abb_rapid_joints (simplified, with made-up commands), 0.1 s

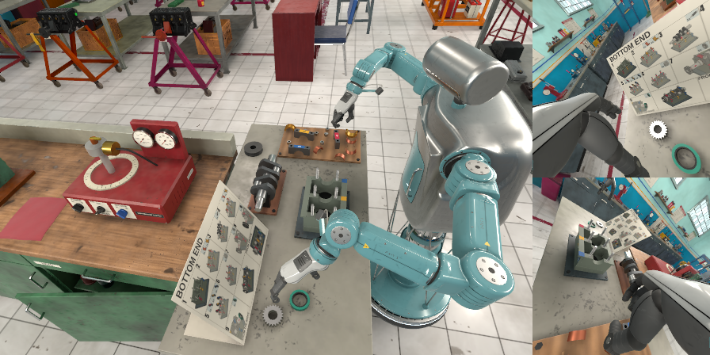R joints 103 66 -81 134 86 -64 24, 403 -172 189, 0 0 -100, 68 73 0, 25, tips 16 18 107, 17 72 108, 6 44 74. L joints 100 85 -78 99 64 -78 50, 491 547 199, 0 0 -100, -81 -58 0, 96, tips 15 12 123, 21 -106 124, 4 -106 125. Torso joints 287. Base. Camera 434 907 938, 20 -69 -70, -98 -21 -7
T_ROB_R: MoveAbsJ [102.9,66.1,-80.9,134.3,86.1,-64.2,24.3], v10, fine, tool0;
T_ROB_R: g_MoveTo 24.9;
T_ROB_R: Set_thumb [15.9,18.1,107.0];
T_ROB_R: Set_index [16.6,72.1,107.5];
T_ROB_R: Set_middle [6.1,43.9,74.1];
T_ROB_L: MoveAbsJ [99.7,84.7,-78.5,98.8,64.1,-78.4,49.8], v10, fine, tool0;
T_ROB_L: g_MoveTo 96.0;
T_ROB_L: Set_thumb [15.2,12.0,123.1];
T_ROB_L: Set_index [21.2,-105.7,124.2];
T_ROB_L: Set_middle [4.1,-106.2,125.3];
Set_torso [286.7];
Set_base [0.0,0.0,0.0];

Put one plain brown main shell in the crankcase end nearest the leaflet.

T_ROB_R: MoveAbsJ [93.6,72.6,-83.3,132.7,93.9,-56.2,-5.4], v400, fine, tool0;
T_ROB_R: g_MoveTo 16.9;
T_ROB_R: Set_thumb [15.9,23.1,106.0];
T_ROB_R: Set_index [17.6,65.1,105.5];
T_ROB_R: Set_middle [6.1,43.9,74.0];
T_ROB_L: MoveAbsJ [99.7,84.7,-78.5,98.8,64.1,-78.4,49.9], v10, fine, tool0;
Set_base [0.0,-0.2,0.0];
